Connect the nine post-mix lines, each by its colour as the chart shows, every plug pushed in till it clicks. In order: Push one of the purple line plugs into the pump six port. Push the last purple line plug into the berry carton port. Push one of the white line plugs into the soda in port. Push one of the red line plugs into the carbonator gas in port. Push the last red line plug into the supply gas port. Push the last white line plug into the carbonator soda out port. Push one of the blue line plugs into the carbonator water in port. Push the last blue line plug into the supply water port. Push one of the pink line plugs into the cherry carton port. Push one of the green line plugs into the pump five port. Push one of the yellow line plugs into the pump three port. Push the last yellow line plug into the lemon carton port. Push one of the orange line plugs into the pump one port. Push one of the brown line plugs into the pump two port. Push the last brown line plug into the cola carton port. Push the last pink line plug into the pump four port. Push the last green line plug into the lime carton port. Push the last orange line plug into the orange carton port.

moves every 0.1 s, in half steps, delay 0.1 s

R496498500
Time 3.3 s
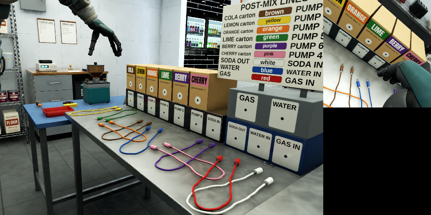C513 R437493504501600500583499556096t515488623i521606624m504606625r487607622l472604602e394448410

Rm500498500
Ri498500500m500481499r500489501l500498501
Ri496500500m500456485r500458494l502476507
Ri495500500m502444462r502436467l506446496
Ri496500500m502457456r503447447l507438468
Rm502480467r502475452l504460454
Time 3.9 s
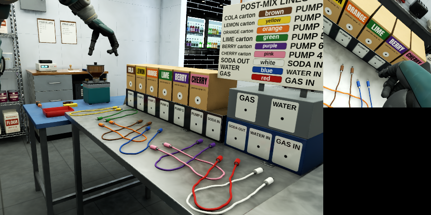C513 R437493504501600500583499556077t515488623i517605624m505554601r488552605l476565606e394448410

hold
Rm500498493l501500485
Rm500500495r500500498l501500497
R498494500l501500498
R498480500e502484498
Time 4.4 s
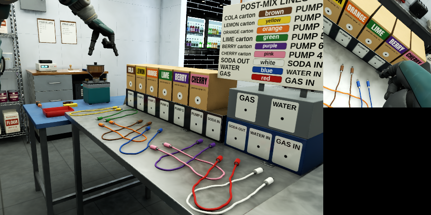C513 R437493504501600500583499556071t515488623i515605624m506543575r490540567l479539563e394448410

R496466502r500500499l500500498e502466498
R494460502l500500498e502460498
R496470500e502470498
hold
hold
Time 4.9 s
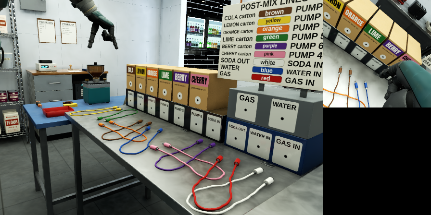C513 R437485504501600500583499556072t515488623i515605624m506543574r490540566l478539560e394441410

hold
hold
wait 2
R500498498500500498500
R508500493500500496500
R515502487498500494500
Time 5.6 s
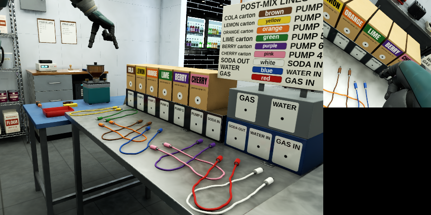C513 R438485504501600500583499556072t515488623i515605624m506543574r490540566l478539560e394440410

R521504483497500492500e497504488
R528506476497500488500e495504484
R534508470497498486500e495508480
R540512463495498484500e494512478
R545514459493498482500e494512476
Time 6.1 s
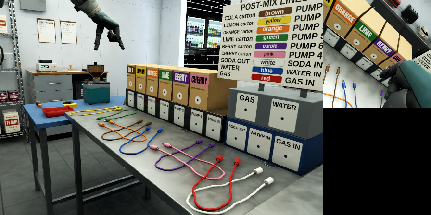C513 R446487498510599498582493557072t515488623i515605624m506543574r490540566l478539560e393442407

R549516453491498481500e494514474
R550516446491496481500e492516470
R552520438489494479500e492520466
R552524434486492477500e490520465
R549530432484492477500e492524464
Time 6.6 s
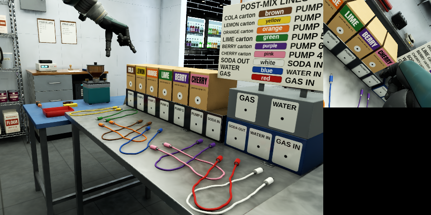C513 R461491483528596490578484561072t515488623i515605624m506543574r490540566l478539560e391445400

R547536429482490477500e492526464
R545542427478488477500e492530464
R541546427476484478500e491532463
R537548429476482478500e491536463
R537544431476480474500e491542459
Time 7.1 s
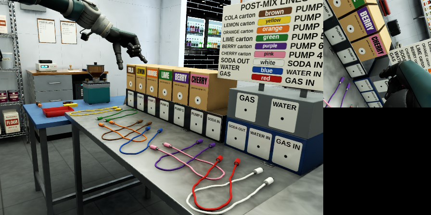C513 R475502463548585478566481572072t515488623i515605624m506543574r490540566l478539560e388452391

R540532437476476468500e489550457
R542514445477474461500e489554457
R543498455479474457500e491558459
R540490465479472455500e493562462
R535492478477470455500e498568466
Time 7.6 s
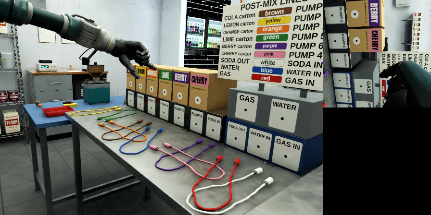C513 R488506448577560476542481588072t515488623i515605624m506543574r490540566l478539560e386464380

R527498490475468456500
R520504505471466458500
R513514519467464458500
R506522534463462458500
R497530548461458459500
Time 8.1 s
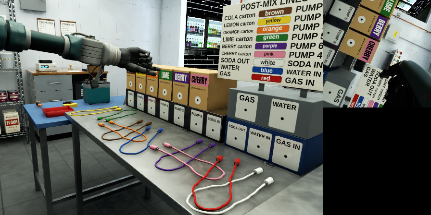C513 R495506449597522493508496600072t515488623i515605624m506543574r490540566l478539560e386481373

R490536561457456459500
R483542571455454459500
R477550580453452459500e535554514
R472554584451452459500e540550521
R466558587449452457500
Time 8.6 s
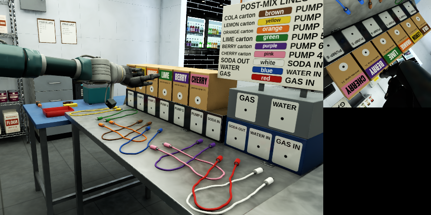C513 R492517467594490532474539588072t515488623i515605624m506543574r490540566l478539560e393496375

R464562585447450458500
R461566581443450458500
R463566575441450458500e543528535
R468566564441452456500
R474562554441454456500e541506539
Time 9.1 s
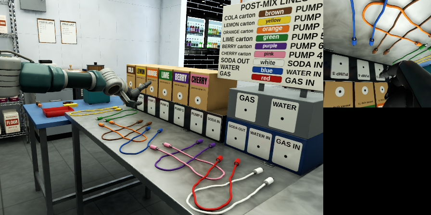C513 R482534490565487575469585541072t515488623i515605624m506543574r490540566l478539560e404506383

R479566542439456456500e541488539
R490554529439458456500e541472541
R499550516439462456500e537476542
R509542507439466456500e533478538
R516532499441470456500e529478538
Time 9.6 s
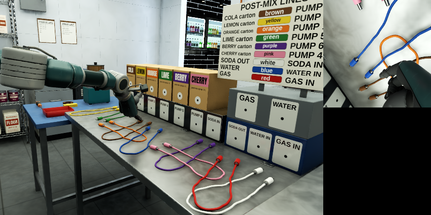C513 R479551499532516593502598482072t515488623i515605624m506543574r490540566l478539560e414504394

R526520492443472458500
R531510486443476460500e521474537
R537502481445480460500e521466537
R541490477449482459500e516468531
R538484475451484463500e512474525
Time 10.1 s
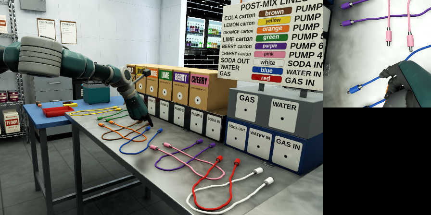C513 R487556495524553582544569443072t515488623i515605624m506543574r490540566l478539560e420497403

R538478475456486467500e510472523
R537474477458490469500e510472525
R535470478462492469500e508470524
R531468480466494472500
R527468482470494476500
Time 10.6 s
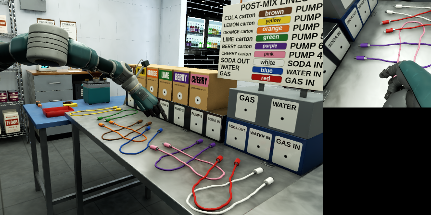C513 R497551488535572560565527430072t515488623i515605624m506543574r490540566l478539560e422489409

R521470485475496480500e503482514
R517474487479498483500
R513476491485498485500
R508484493489498491500
R502488498494500494500
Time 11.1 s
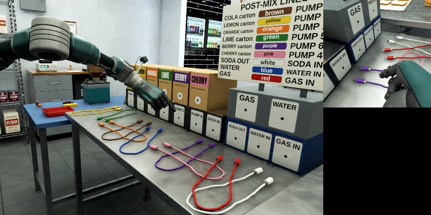C513 R503545484544576547570503429072t515488623i515605624m506543574r490540566l478539560e423485412

R500494500
R498498500
hold
R496498500
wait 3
R494496502
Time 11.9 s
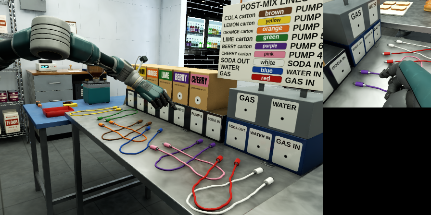C513 R504544483546577545570500428072t515488623i515605624m506543574r490540566l478539560e423485412

hold
hold
hold
R487498493t500504501i500491502
R477498488t500509502i500486502
R475498486t500511501i500484501e490512475
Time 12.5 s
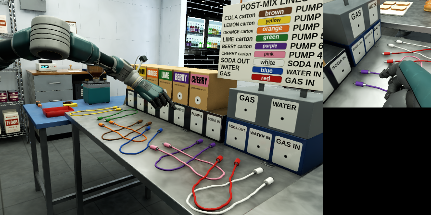C513 R503543483546577545570500428071t515488623i515605624m506543574r490540566l478539560e423485411

R479498487t500513500i500489500e493518478
R487500493t500511500i500490500
Rt500511500i500488500
R496498502t500512500i500489500
Rt500511500i500489500
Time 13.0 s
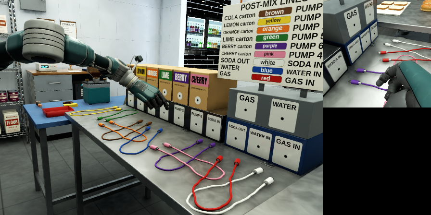C513 R499544480546577545570500428042t515506625i515582626m506543574r490540566l478539560e421487407

Rt500510500i500489500
Rt500509500i500495500
Rt500509500i500495500 B502497499
Rt500504499i500492498l501500499 B507489498
Rt500499500i500499500 B515479496
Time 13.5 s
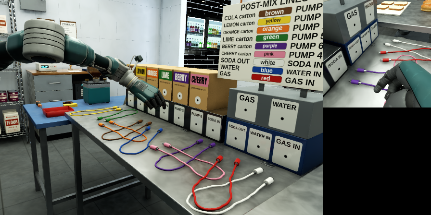C513 R499543480546577545570500428020t515521625i516570626m506543574r490540566l478539560e421487407

Rt500503500i499500500 B522469495
Rt501514497i501489497m500500499r500501499l500500499 B527461493
Rt500501500i499500500m501500500r500501500 B529456493
Rt499500500m500500501l500500501 B531454492
Rr500500501l500500501 B531455492
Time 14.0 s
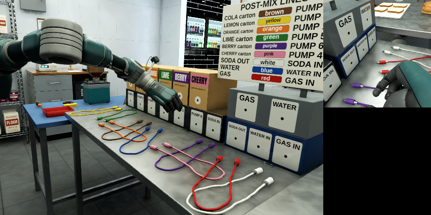C513 R518544469546577544568501427006t516531623i516560624m506543573r490540565l479539559e438487398

Rt500499501 B530457492
Ri500501500 B526462493
B521468494
B515477496
B509487498
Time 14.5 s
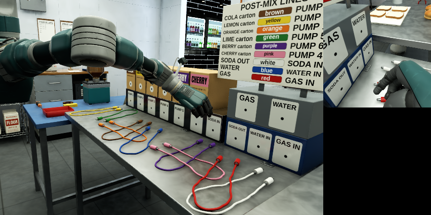C513 R542544454548577543566501425014t515526625i515567625m506543575r490540566l478539560e460487385

hold
hold
hold
R500500498
hold
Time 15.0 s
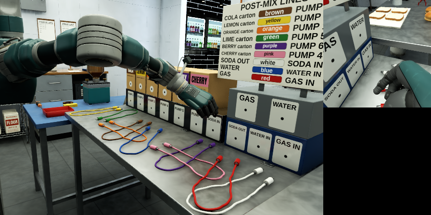C513 R545543453548577543566500425014t515526625i515567625m506543575r490540566l478539560e464487383

hold
hold
hold
R489512519500498500500e506516506
R485530539500496500500e515524519
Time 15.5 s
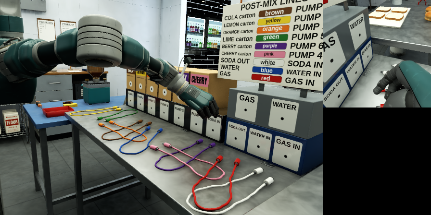C513 R546543452548577543566500425014t515526625i515567625m506543575r490540566l478539560e464487383

R478546558500494500500e523518537
R475552568500492498500
R471560572500492498500
R471564568500492500500
R476566554500494500500
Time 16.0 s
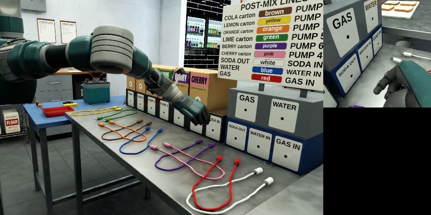C513 R541555467546577545570500429014t515526625i515567625m506543575r490540566l478539560e470492393

R481566537500494500500
R485556521
R489542511
R494522504
hold
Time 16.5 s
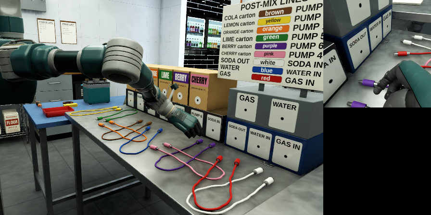C513 R537571476544577547573500432014t515526625i515567625m506543575r490540566l478539560e473498402

hold
R496498500
R498500502
R509508515e505500520
R520518529500498500500e511508539
R520526529e508512536
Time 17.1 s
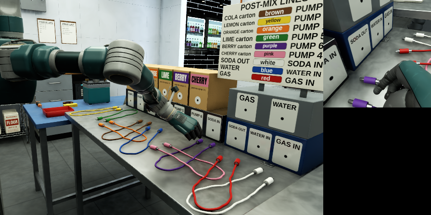C513 R538573478544577547573500432014t515526625i515567625m506543575r490540566l478539560e474499404

R513526519
R505516508
hold
hold
hold
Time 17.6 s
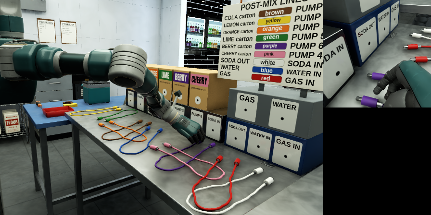C513 R541578481543577547574500432014t515526625i515567625m506543575r490540566l478539560e475501410

R498498502
R498502502
R498506502
R496510500
R496510500
R498510500
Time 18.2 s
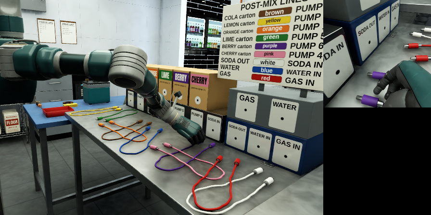C513 R541579481543577547573500432014t515526625i515567625m506543575r490540566l478539560e475502410

R498508500
R498508500
R498508500
R496498500
hold
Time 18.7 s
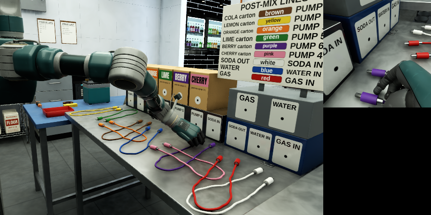C513 R541581481544577547574500432014t516526625i515567625m506543575r490540566l478539560e475503411

Rt498500499
hold
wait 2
R500502500
R502506500500500498500t500501500i500498500
Rt500503500i500496500
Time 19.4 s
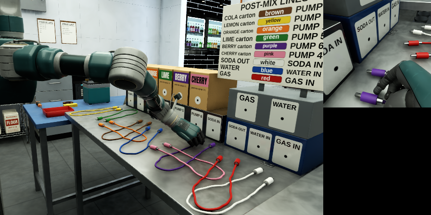C513 R541581481543577547574500432014t515526624i515567625m506543575r490540566l478539560e475503411

Ri500496500
R498506500500500500500t499504500i500495500
Ri500495500
Rt499503500i500495500
Rt499503500i500494500
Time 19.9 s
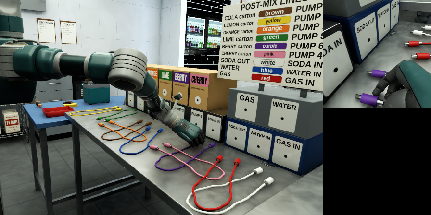C513 R542581481544576547573500432009t516529624i516563626m506543575r490540566l478539560e475504411

Rt499503501i500494500
Rt499499500i500498499
Rt500509497i502489496m500500498r500500499l501500499
Rt501518494i504481492m500500497r500500497l501500497
Rt502525490i505475488
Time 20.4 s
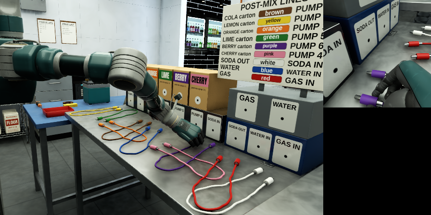C513 R542581481544576547573499432005t516531624i516559626m506543574r490540566l479539560e475504411

Rt501524491i504476489m500500497r500500497
R498504500i503475489m500500497r500500497l501500497
Ri505476489m500500497
Rm500500497r500500497
Rm500500497r500500497l500500498
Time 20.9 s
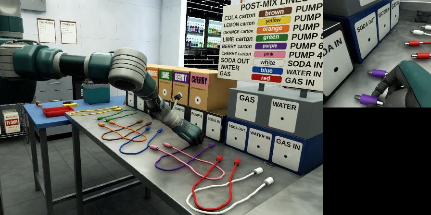C513 R542581481544576548573500432003t516532624i516557625m506544569r490540561l479539555e475504411

R496502500
R496490500m500500497r500501497l500501498
R498476500
R496464500t502521492i504479491m500500497l500501498
R494460502t501514496i502486495m500500497r500501498
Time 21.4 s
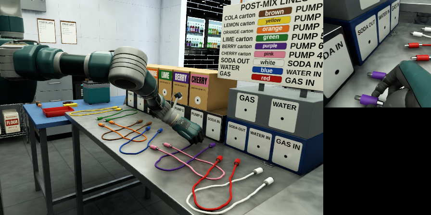C513 R542579481544576547573500432004t516532624i516557625m506544565r490541558l479540552e475503410

R490460507t501511497i502489496m500501498l500501499
R487462513500502500500r499501499
R477470520498506500500i502489496r499502499l500501500
R470476526498508500500
R464484533498508502500
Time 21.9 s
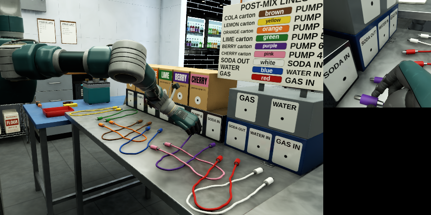C513 R538570484545577546572499430005t516531624i516558625m506545563r490542556l478541551e475499410

R462490535498508502500
R460490535498508502500e505492540
R460490537498510502500
R465494543498510502500
R475504548498510502500
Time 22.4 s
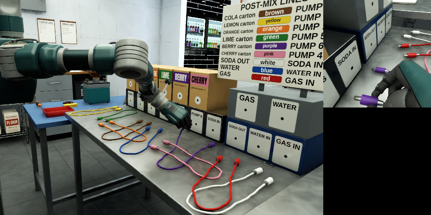C513 R530567492547578542567500425005t515531624i516558625m506545563r490543556l478542551e476497419

R495516550498510502500
R513526547498508502500
R521526539498506500500
R518522529498504500500
R509512517t504514496i502486495
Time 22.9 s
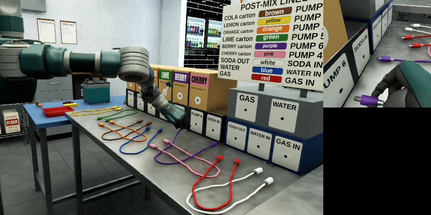C513 R531573504549579536560500420005t515531624i516558625m506545563r490543556l478542551e476501434

R502502506500502500500t503511497i501489497
hold
Ri502489496
Rt503511497
R498498502
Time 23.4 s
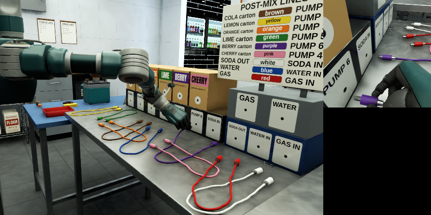C513 R532574506549580536559500420005t515532624i516558626m506545563r490543556l478542551e476503437

R504492506500506500500
R511486509500510498500
R511486511500512498500
R509488507502510498500
R507492508
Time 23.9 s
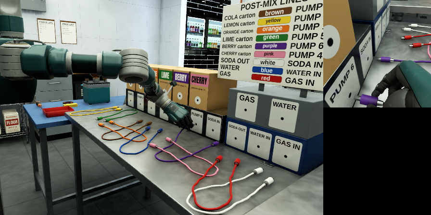C513 R534572507552579533554499416005t516532624i516558626m506545563r490543556l478542551e475503440

R506496506500502500500
R506500506
R504500506
R502498506
R502498506
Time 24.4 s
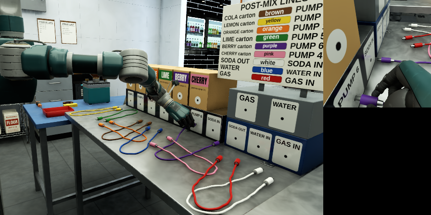C513 R537571509552579532553500415005t516532624i516558626m506545563r490543556l478542551e475503443

R502498504
Rt503514496i502486495
Rt504516495i503484494
Rt504519494i503481493
Rt505521492i504479491
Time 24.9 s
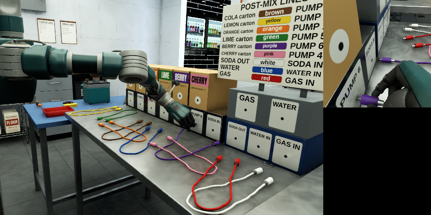C513 R537571509552579532553500415004t515532624i516558626m506545563r490543556l478542551e475503444

Rt505523491i504476489
Rt505523491i502474488
Ri497474487
Rt508521492i502477490
Rt507514495i501485494m500500499
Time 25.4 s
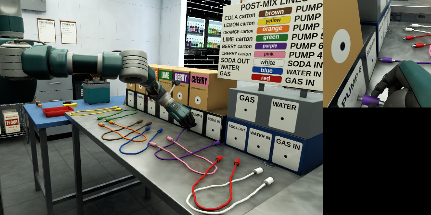C513 R537571509552579532553500415003t514534624i517558625m506545563r490543556l478542551e475503444

Rt507510497i501490497
Rt507511496i502489496
Rt498504499i501494498
Rt496497501i500499500m500500502r500500501
R496496500t495494502i499507502m500499512r500497510l501497509
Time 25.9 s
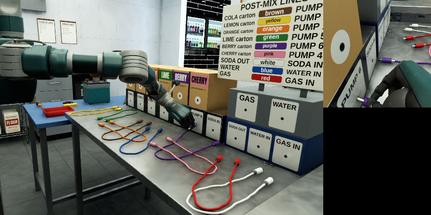C513 R537571509552579532553500415000t519539622i517551623m506545562r490543556l478542551e475503444

R498492500t498499502
R500492500r500498508
R500496502t500503501
Rt500504500
Rt500505500
